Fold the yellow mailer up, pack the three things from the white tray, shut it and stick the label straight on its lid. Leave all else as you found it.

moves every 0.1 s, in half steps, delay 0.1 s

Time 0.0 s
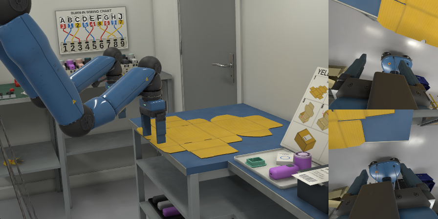C514 R484614619500600499545500411094e434580562 L446614707500600500546500411094e389579656

hold
R500494500 L500494500
R500482500e500482500 L500482500e500482500
R500466500e500464500 L500466500e500464500
R498452500e500456500 L500452500e500456500
R498448498e502458502 L498448498e502458500
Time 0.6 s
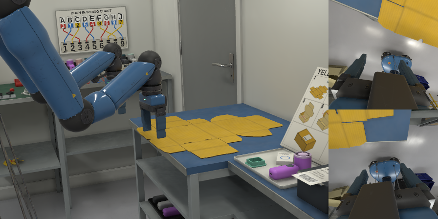C514 R484608619500600499545500411094e434576562 L446609707500600500546500411094e389575656

R500454500e502460500 L498452498e500460500
R500460500e500460500 L500460500e500460500
R500462500e500460500 L500462500e500460500
R500464500e498460500 L500464500e500460500
R498474500e496462497 L500472500e498462498
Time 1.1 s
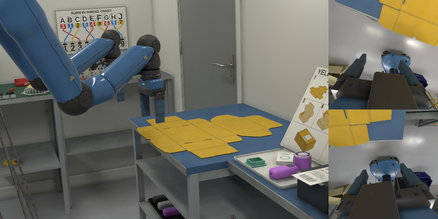C514 R484595619500600499545500411094e434562563 L446595707500600500546500411094e389561656

R498488500
hold
hold
hold
hold
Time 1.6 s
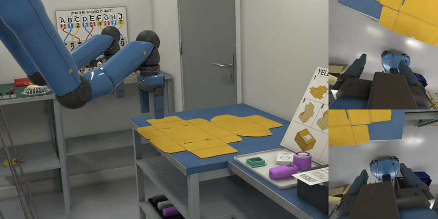C514 R484594619500600499545500411094e433560562 L446594707500600500546500411094e389559656

hold
B502502499
B506506498
B511511497
B515514497
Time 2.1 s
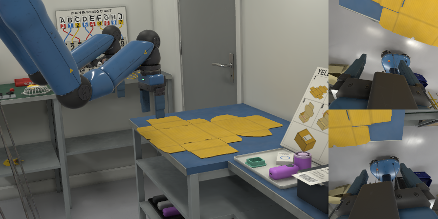C514 R485593621500600500545500411094e435560565 L448593709500600500545500411094e391559659

B518518496
B521521494
B524524493
B527527493
B530529492
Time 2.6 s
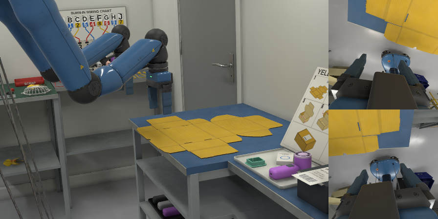C514 R491594634500600499543500410094e439560576 L455594722500600500543500410094e396559671

B532531491
B533532491
B534533491
B534534491
B534534491
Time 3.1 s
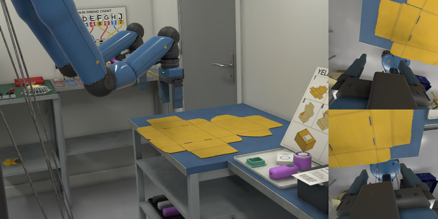C514 R502594653500600499540500408094e447560597 L469594743500600500540500408094e408559693

B533533491
B532532491
B531530492
B529528492
B526526493
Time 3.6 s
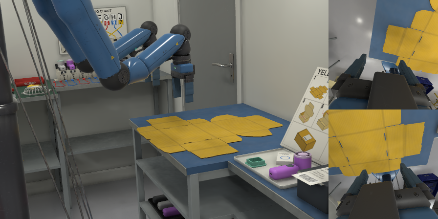C514 R513594674500600499537500407094e458560622 L484594765500600500537500407094e423559720

B524523494
B521520495
B516517495
B512513496
B509508498
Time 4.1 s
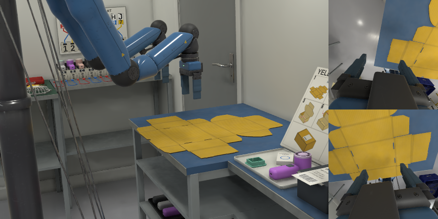C514 R520594685499600499535500406094e463560633 L492594776500600500535500406094e429559731

B505505499
hold
hold
R498498498
hold
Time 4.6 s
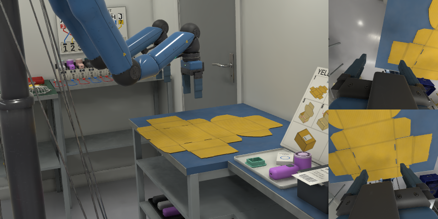C514 R521594686500600499534500406094e464560636 L494594778500600500535500406094e431559734

hold
hold
R501544504503500494500 L517516480500500498481
R503590507504502486500 L534532461500500498462
R505606507504502486500 L540538453502502498500
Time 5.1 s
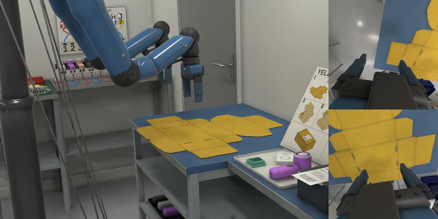C514 R521604687504600501534499406094e461562634 L497598774500600500535500406094e432559732

R507604509504500486500 L540538453502502498460
R506604513504498488500 L540540453500500498500
R507598517503498490500 L541538456498500498460
R506576511501500492500 L541538456498500500460
R501550504501500496500 L541538456500500500460
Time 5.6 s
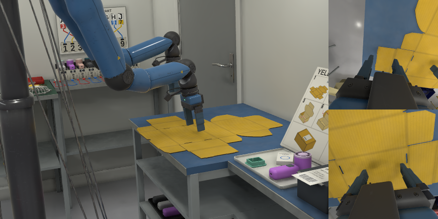C514 R523628690512599503534498406094e458563633 L507607763501600501534500406048e434559729

R500528500 L540538453500500500460
R500516500 L537534457498500502500
R500512498 L524520473
hold
hold
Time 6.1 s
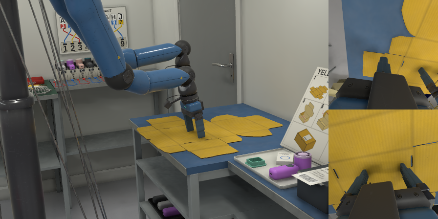C514 R523633691513599504535499406094e459562633 L516615752500600500534500406000e441556726

hold
hold
hold
hold
hold
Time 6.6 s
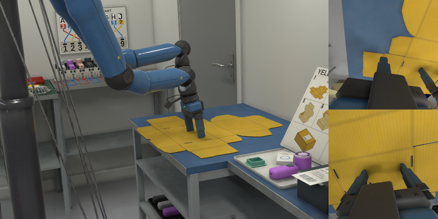C514 R523633691513599504535499406094e459562633 L516615753500600500534500406000e441556726

hold
L504502503
hold
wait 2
L516532502
L527564506
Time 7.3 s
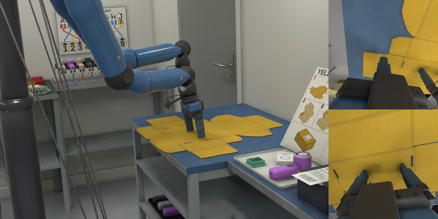C514 R523633691513599504535499406094e459562633 L517618753500600500534500406000e442555726

L533574507500498500500
L531570507
L520554501
L509532495
L506514489
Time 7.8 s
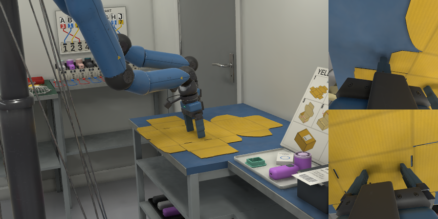C514 R523633691513599504535499406094e459562633 L523634754500600500535500406000e452547729

L508504485
L506504485
L505504491
L503500492494500499500
L503494492484500496500
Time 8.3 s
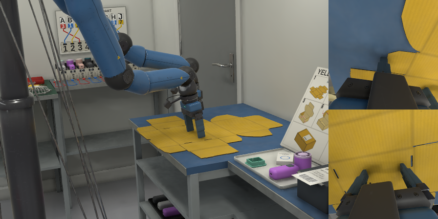C514 R523633691513599504535499406094e459562633 L524634752500600500535500406000e453546729

L503488492477500492500
L505486491473500490500
L506482489475500490500
L506480487477500490500
L507480483477502492500
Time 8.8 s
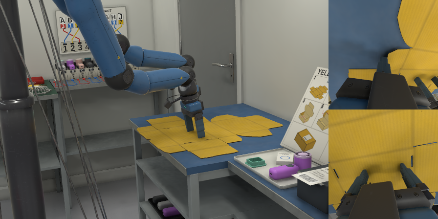C514 R523633691513599504535500406093e459563633 L524630751509597479534477409000e450548733

L507480481475502492500
L510478475477500492500
L513478468481500493500
L517480458486500496500
L518484450492500499500
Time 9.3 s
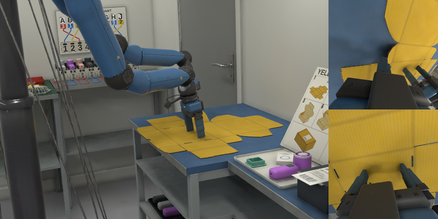C514 R523633691513599504534499406093e459562633 L526623746514592463532460414000e449548735

L520486450496500499500
L522492451496500497500
L522502451498500500500
L520512450502500500500
L519524452506500503500
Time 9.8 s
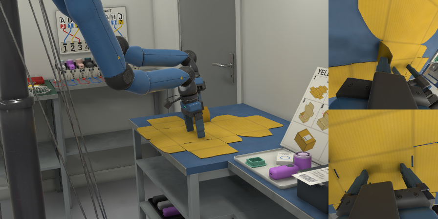C514 R523633691513599504534499406094e459562633 L532622731515591461531458415000e450549728

L519532456508500503500
L519532458510500503500
L516528460508500503500
L513522470506500501500
L509516481
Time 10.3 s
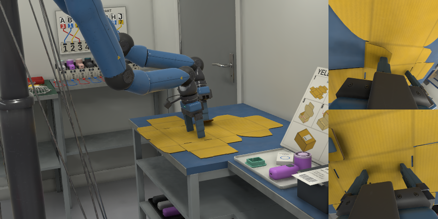C514 R523633691513599504534499406094e459562633 L535629720512594467533465412000e455546724

L505508491
L502500500
L495486517498500500500
L489470535494500499500
L485464546490500497500
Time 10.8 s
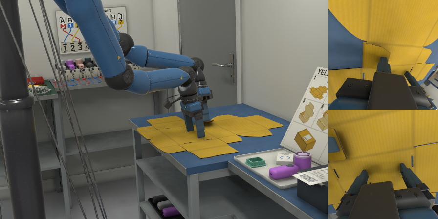C514 R523633691513599504534500406094e459562633 L535627722513593466532464413000e454547724

R500508498 L480464550488500496500
R502486500 L464468547490500498500
R507462495498500498482 L448474535496500497519
R519446469505500491500 L447488502511498494500
R528448436512500486462 L454500469524496491538
